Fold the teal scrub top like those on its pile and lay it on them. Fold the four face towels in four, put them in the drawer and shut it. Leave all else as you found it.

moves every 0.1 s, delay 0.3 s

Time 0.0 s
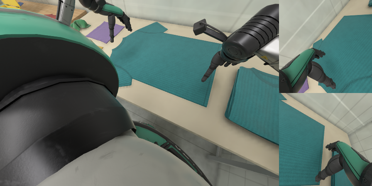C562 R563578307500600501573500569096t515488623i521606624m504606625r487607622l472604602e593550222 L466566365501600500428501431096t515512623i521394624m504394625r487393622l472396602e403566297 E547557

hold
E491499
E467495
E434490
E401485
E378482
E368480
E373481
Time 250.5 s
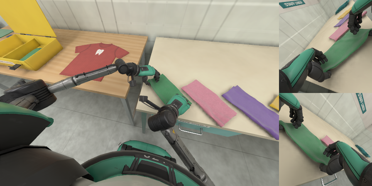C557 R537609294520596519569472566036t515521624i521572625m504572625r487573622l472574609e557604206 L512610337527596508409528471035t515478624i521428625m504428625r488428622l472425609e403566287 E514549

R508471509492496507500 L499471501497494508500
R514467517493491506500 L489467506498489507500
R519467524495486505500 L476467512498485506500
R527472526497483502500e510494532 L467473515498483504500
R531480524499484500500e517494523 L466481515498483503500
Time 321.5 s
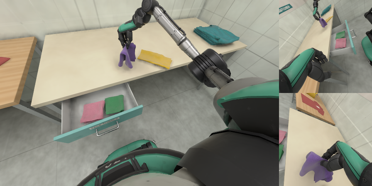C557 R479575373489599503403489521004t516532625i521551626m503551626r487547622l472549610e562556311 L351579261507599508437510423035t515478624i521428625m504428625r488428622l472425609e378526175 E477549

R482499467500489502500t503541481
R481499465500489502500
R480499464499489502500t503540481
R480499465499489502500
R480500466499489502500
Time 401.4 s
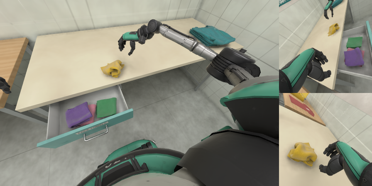C557 R482585378473596512411471536040t515519624i521574626m504575625r488575622l472577609e577550308 L375580296505600508456510411030t515476625i521431625m504431625r488430622l472428609e375541190 E477549

L530502537500491501500e502512532
L530502537501491501500e504510533
L530502536501491501500e506510534
L530503536501491500500e508510535
R500500500 L530504535500491500500
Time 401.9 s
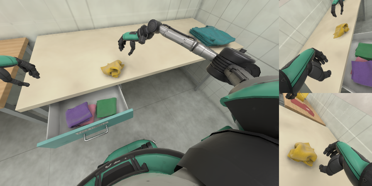C557 R482585378473596512411471536040t515519624i521574626m504575625r488575622l472577609e577550308 L389581314503600509469510406029t515475625i521431625m504431625r488430622l472428609e376549207 E477549

L530504534500491501500
L529506533500491501500
L529509533499491501500
L528511531498492501500
L528512530498492501500
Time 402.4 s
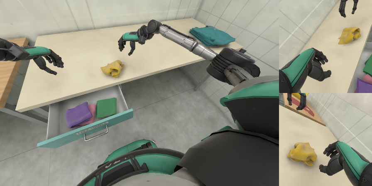C557 R482586378473596512411471536040t515519624i521574626m504575625r488575622l472577609e577551308 L407583336502600509486509401029t515475625i521431625m504431625r488430622l472428609e382554227 E477549

L527513528498492501500
L526513527498492500500
L524514525498492500500
L523514524498492501500e525499526
L521514522498493501500e524497524
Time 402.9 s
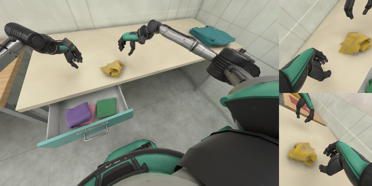C557 R482586378473596512411471536040t515519624i521574626m504575625r488575622l472577609e577551308 L421589351500600506500506400029t515475625i521431625m504431625r488430622l472428609e395557246 E477549

L520513520498493500500
L518512518498494500500
L516510515499495500500
L510506509500497500500
hold
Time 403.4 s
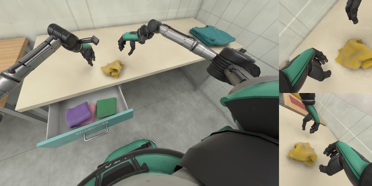C557 R482585378473596512411471536040t515519624i521574626m504575625r488575622l472577609e577550308 L434596364500600501514501401029t515475625i521431625m504431625r488430622l472428609e409555259 E477549

hold
hold
L502505502500498500500
L504510504500497500500
L505513505500496500500
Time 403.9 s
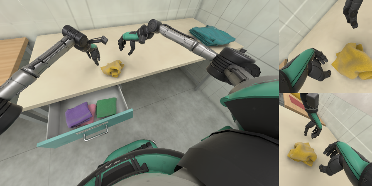C557 R482585378473596512411471536040t515519624i521574626m504575625r488575622l472577609e577550308 L437598366500600500517500401029t515475625i521431625m504431625r488430622l472428609e412555261 E477549

L506515506500496500500
L506517505500496500500
L506518504500496500500
L504518503
L503516502
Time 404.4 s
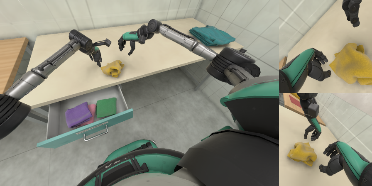C557 R482585378473596512411471536040t515519624i521574626m504575625r488575622l472577609e577550308 L439604368500600500523500403029t515475625i521431625m504431625r488430622l472428609e418557263 E477549

L502514501
L502512500
L501508500
hold
hold
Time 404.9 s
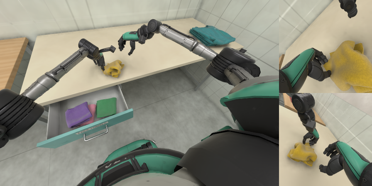C557 R482585378473596512411471536040t515519624i521574626m504575625r488575622l472577609e577550308 L441613370500600500525500403029t515475625i521431625m504431625r488430622l472428609e422559264 E477549

hold
Lt500498500i500500501m500501501r500502500l500502500
Lt500494500i500504501m500504501r500505500l500505500
Li500504500m500504500l500505500
Lt501494500i500506500m500505500r500505500l500505500
Lt501495500i500506500m500505500r500505500l500505500
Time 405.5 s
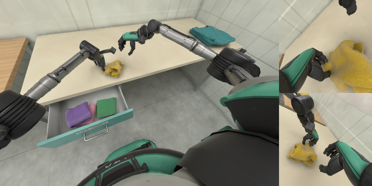C557 R482585378473596512411471536040t515519624i521574626m504575625r488575622l472577609e577551309 L441614370500600500525500403028t514475625i521431625m504432625r488431622l472429609e423559265 E477549

Lt501495500i500506500m500505500r500505500l500505500
Lt500495500i500507500m500505500r500505500l500505500
Lt500495499i500507499m500505500r500505500l500505500
Lt500494499i500507499m500504500r500505500l500505500
Lt500495500i500506500m500504500r500505500l500505500
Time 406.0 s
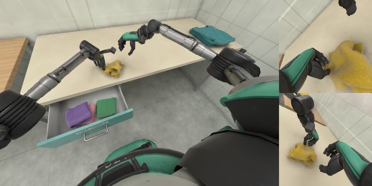C557 R482585378473596512411471536040t515519624i521574626m504575625r488575622l472577609e577551309 L441613370500600501525501403013t515468625i521440626m504440625r488439622l472438609e423559265 E477549

Lm500504500r500505500l500505500
Lt500494500i500506499m500504500r500505500l500505500
Lt500493499i500507498m500505500r500505500l501505500
Lt500497499i500503499m500505500r500505500l501504500
Lm500506500
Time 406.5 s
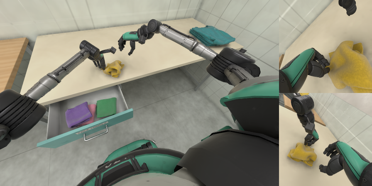C557 R482585378473596512411471536040t515519624i521574626m504575625r488575622l472577609e577551309 L441613370500600501525501403002t515464625i521447626m504446625r488447622l472446609e423559265 E477549

Lt500490497i499506498m500502498
Lt502476492i499513495m501505497
Lt504464484i498519492m501508495
Lt505460480i498522490m501510495
hold
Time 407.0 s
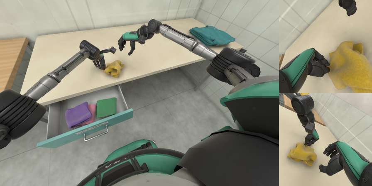C557 R482585378473596512411471536040t515519624i521574626m504575625r488575622l472577609e577551309 L441613370500600501525500403000t515463625i522448626m504449626r488453622l473451609e423559265 E477549

hold
Li498523489
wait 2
L498500499500500501500
L497494498501500501500
L495489498502500501500
L494484497503500501500
L493483495503500500500e484496494
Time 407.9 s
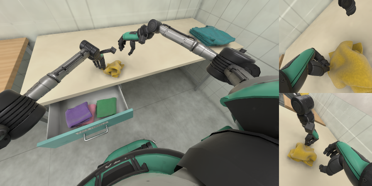C557 R482585378473596512411471536040t515519624i521574626m504575625r488575622l472577609e577550308 L441612369500600501525501403000t515461625i521448626m504449626r488453622l473451609e421559264 E477549

L490485494503500500500e483496492
L487487493504501501500
L484489492504503501500
L481491490503503501500
L480492490503503500500
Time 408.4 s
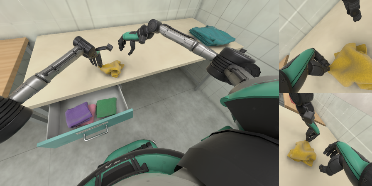C557 R482585378473596512411471536040t515519624i521574626m504575625r488575622l472577609e577550309 L436605368498600507525507403000t515461625i521448626m504449626r488453622l473451609e413559260 E477549

L480496490502503500500
L480499489501502500500
L481501489501502500500
L482501490502502500500
L482502491
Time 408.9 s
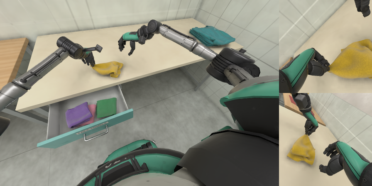C557 R482586378473596512411471536040t515519624i521574626m504575625r488575622l472577609e577551309 L425602362498599513520513403000t515461625i521448626m504449626r488453622l473451609e402560252 E477549

L483503491500501500500
L485503492500501500500e489498490
L487503493
L492502495
L497500498
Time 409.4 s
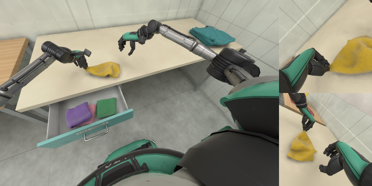C557 R482585378473596512411471536040t515519624i521574626m504575625r488575622l472577609e577551309 L416603357498599515517515403000t515461625i521447626m504449626r488453622l473451609e396561245 E477549

hold
hold
hold
R496501500499504499500t500501500i500497500m500498500r500498500l500499500
R491502500498507497500t500505500i500495500m500495500r500495500l500496500
R488503499498509496500t500503500i500498500m500499500l500495500e492492505
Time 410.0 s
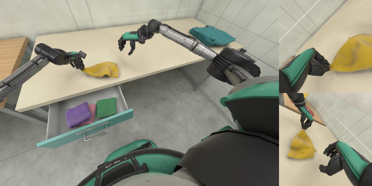C557 R482585378473596512411471536040t515519624i521574626m504575625r488575622l472577609e577550308 L414603356498599515517515403000t515461625i521447626m504449626r488453622l473451609e394560243 E477549

R487505499498510495500t501514497i500493498m500496499
R486507499498511495500t499500500i500498500m500499500
R485508499497512495500t500508498i500494499m500496499
R485509500497513495500t499496501i500502500m500499500
R485511500497513495500t500497501i500502500
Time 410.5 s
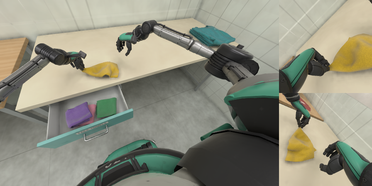C557 R476588378482598511417479552025t516529623i521567625m504570625r488570622l472572609e572548311 L413603356498599515517515403000t515461625i521448626m504449626r488453622l473451609e395560244 E477549

R485511499497512496500
R486511499496512496500
R487513499496511496500
R487515498497510496500
R488516498497509496500
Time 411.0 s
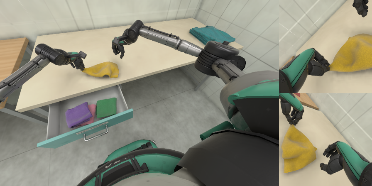C557 R469594378492599508429489569029t515525624i521569625m504569625r488570622l472572609e561548314 L414603356498599515517515403000t515461625i521448626m504449626r488453622l473451609e395560243 E477549

R490515499497509497500
R492514499497508498500
R493513499498506498500
R496507499499503499500
R499502500
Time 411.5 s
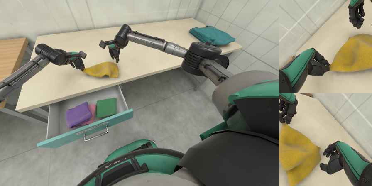C557 R463602378499600502442498582029t515525624i521569625m504569625r488570622l472572609e550550314 L414603356498599515517515403000t515461625i521448626m504449626r488453622l473451609e395560243 E477549

hold
hold
R500504499500501500500
R500510499e499500500
R500514500500501500500
R500513501500502500500
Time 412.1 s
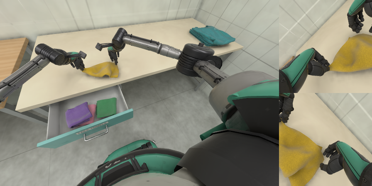C557 R462605377500600500446500584029t515525624i521569625m504569625r488570622l472572609e548551314 L414603356498599515517515403000t515461625i521448626m504449626r488453622l473451609e395560243 E477549

R501513500500502500500
R501511499
R501507499
R500503500500501500500t500499500
hold
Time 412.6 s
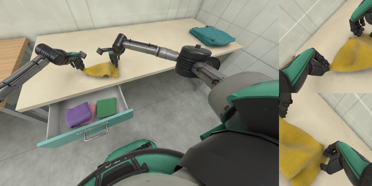C557 R462612377500600500448500586029t515525624i521569625m504569625r488570622l472572609e547553313 L414603356498599515517515403000t515461625i521448626m504449626r488453622l473451609e395560243 E477549

hold
Rt500501500i500499500m500498500r500497500l500497500
Rt500504500i500497500m500496500r500495500l500495500
Rr500494500l500495500
Ri500497500m500496500r500494500l500494500
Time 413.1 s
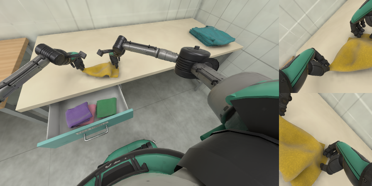C557 R462613378500600500449500586029t515525624i521568625m504568625r488569622l472571609e546553313 L413603356498599515517515403000t515461625i521448626m504449626r488453622l473451609e395560244 E477549

Rt500504500i500497500m500496500r500494500l500494500
Ri500496500m500496500r500494500l500494500
Rt500504500m500496500r500494500l500494500
Rt500504500i500496500m500496500r500494500l500494500
Rt500505500i500496500m500496500r500494500l500494500
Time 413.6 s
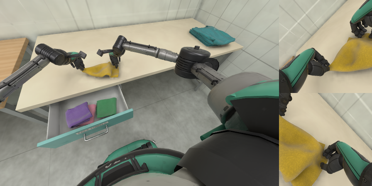C557 R462613378500600500449500586019t515529624i521564625m504562625r488559622l472561609e546553314 L413603356498599515517515403000t515461625i521448626m504449626r488453622l473451609e394560244 E477549

Rt500505500i500496500m500495500r500494500l500494500
R501503500t500506500i500496500m500495500r500494500l500494500
Rt501506500i500496500m500495500r500495499l501495500
Rt500507500i500495500m500494500
Rt500507499i500495500m500494499
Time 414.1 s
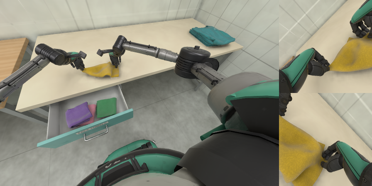C557 R462612378500600500449500586010t515533625i521558625m504556626r487550622l472552610e546553314 L413603356498599515517515403000t515461625i521448626m504449626r488453622l473451609e394560244 E477549

Rt500503499i500494500m500493499
Ri500493499
Ri500492498
Rt502518494i500491496m500495497
Rt503531488i499486493m501493495
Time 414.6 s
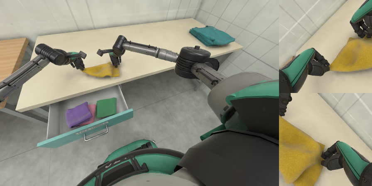C557 R462612378500600500449500586003t515534625i521553626m504550626r487547621l473549610e547553314 L413603356498599515517515403000t515461625i521448626m504449626r488453622l473451609e395560244 E477549

Rt505540481i498481491m501490494
hold
hold
Ri498480490
Rt505537481i498479490
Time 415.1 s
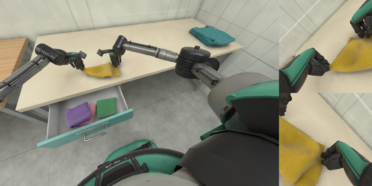C557 R462612378500600500449500586000t515538625i521552626m503549625r487547621l473549610e547553314 L413603356498599515517515403000t515461625i521448626m504449626r488453622l473451609e394560244 E477549

hold
R500502500
R501497500501499500500 L500495502499499500500
R501490501503498501500 L500490504
R502483501504498502500 L501486505499498500500
R502478501503498503500 L501485504
R502476501503498503500 L502483505501500500500
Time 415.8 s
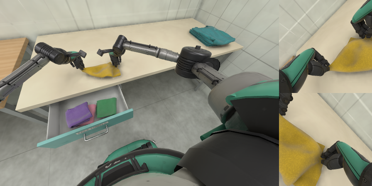C557 R462611378500600502448498585000t516539625i522552626m502549625r487547621l473549610e548553313 L414601357498599514518514403000t515461625i521448626m504449626r488453622l473451609e395559245 E477549

R502476501504498503500 L502482506502502500500
R504475501505499503500 L503482507503503501500
R506474502505500503500 L504481507504503501500
R508473504504502503500e512488502 L504480507505503501500
R509473504504503503500e512489501 L503480507505503501500
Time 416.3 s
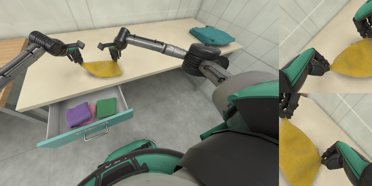C557 R463598378494599510446489583000t516539625i522553626m502549625r487547621l473549610e555550314 L415592360497599516517516403000t515461625i521448626m504449626r488453622l473451609e396556247 E477549

R509474504504504503500e512492500 L503481508504503500500
R509476504504504502500 L503482509504502500500
R509477505505503502500 L503483509504502500500
R508476506505503503500 L503483509504503500500
R507478506504504503500 L503484508504503501500
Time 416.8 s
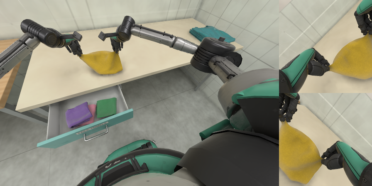C557 R468584381490598518451479585000t516539625i522553626m502549625r487547621l473549610e561545314 L416582365497597524512524404000t515461625i521447626m504449626r488453622l473451609e396554249 E477549

R507481505504503502500 L502485507504502501500
R506483504503503501500 L502487506503502500500
R505485504503502501500 L502490505502502500500
R503491502502501501500 L501494503
L500497501501500500500
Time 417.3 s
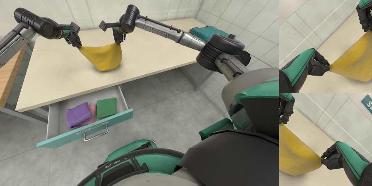C557 R471573384487596527457470586000t516539625i522553626m502549625r487547621l473549610e565543314 L418573370498595530507530405000t515461625i521447626m504449626r488453622l473451609e397551251 E477549

L500499500
R500500500
hold
hold
hold
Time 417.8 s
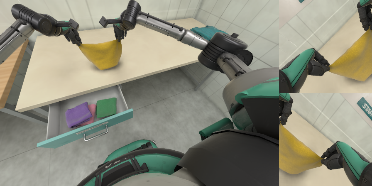C557 R472570385487595528459469585000t516539625i522553626m502549625r487547621l473549610e566542314 L418572371498595532506532405000t515461625i521447626m504449626r488453622l473451609e398551252 E477549

hold
hold
hold
hold
hold
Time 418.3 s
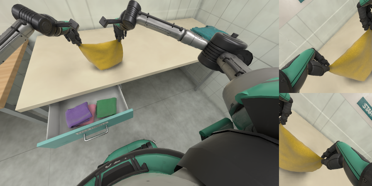C557 R472570385487595528458469585000t516539625i522553626m502549625r487547621l473549610e566542314 L418572371498595532506532405000t515461625i521447626m504449626r488453622l473451609e398551252 E477549

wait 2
R502493502501501501500 L501493502501500500500e500494502
R503485505502501501500 L502485505502501500500
R505479506503501501500 L502479507504501500500
R505478507504501502500 L502478508504501500500
R505476508504501502500 L502476510504501501500
R506476509504501502500e503490501 L502475510505501501500
R505476509504501502500 L502475510505501500500
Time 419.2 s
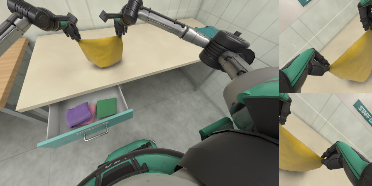C557 R474563388485593533461464585000t516539625i522553626m502549625r487547621l473549610e566541314 L419564374498593536505536407000t515461625i521447626m504449626r488453622l473451609e399548254 E477549

R504477508503501501500 L501478510504501500500
R502479507503501501500m503490495 L501480509503501500500
R502483506503501501500 L501484507502501500500
R502490504 L500490504
L500496501501500500500
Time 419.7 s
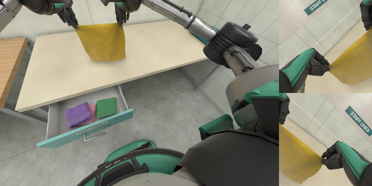C557 R476550392483591539463458583000t516540624i522553626m504549626r487547621l473549610e567536314 L420552379499591542503542410000t515460625i521447626m504449626r488453622l473451609e402543258 E477549

hold
hold
hold
hold
hold
